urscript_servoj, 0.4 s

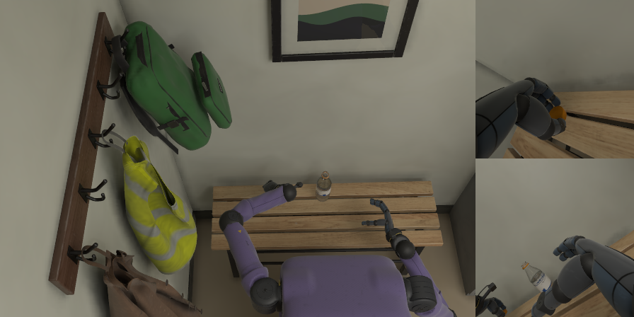R joints 17 30 -11 135 -158 33 -89, 586 -163 213, 43 88 -18, 90 -44 0, 83, tips 17 -11 104, 26 92 107, 7 92 107. L joints 113 29 -106 87 -129 83 -68, 733 217 103, 0 0 -100, -71 -70 0, 24, tips 17 -25 105, 26 -65 106, 7 -65 106. Torso joints 12. Camera -302 217 2216, 50 7 -86, 1 -100 -7
servoj([0.3051, 0.5232, -0.1852, 2.3644, -2.7659, 0.5818, -1.5464]) # right
rq_move(0) # right
set_thumb([0.017, -0.011, 0.104]) # right
set_index([0.026, 0.092, 0.107]) # right
set_middle([0.007, 0.092, 0.107]) # right
servoj([1.9785, 0.4984, -1.8541, 1.5115, -2.2524, 1.4521, -1.1874]) # left
rq_move(182) # left
set_thumb([0.017, -0.025, 0.105]) # left
set_index([0.026, -0.065, 0.106]) # left
set_middle([0.007, -0.065, 0.106]) # left
set_torso([0.012])

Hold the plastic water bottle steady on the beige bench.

servoj([2.0786, 0.3540, -1.7743, 1.4399, -2.1355, 1.5917, -1.2213]) # left
rq_move(239) # left
set_thumb([0.020, -0.056, 0.090]) # left
set_index([0.026, -0.041, 0.097]) # left
set_middle([0.007, -0.051, 0.103]) # left
